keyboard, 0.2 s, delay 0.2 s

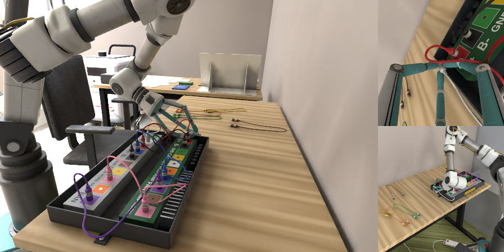R 20 296 709, 83 53 -20, -51 85 13, 13, tips 0 -12 199, 12 5 199, -12 6 199. Base. Camera 346, 1 36 93, 100 -2 0

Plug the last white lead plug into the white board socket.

> a1 z2 thumb 0 -1 0 index -2 -1 0 middle 2 0 0
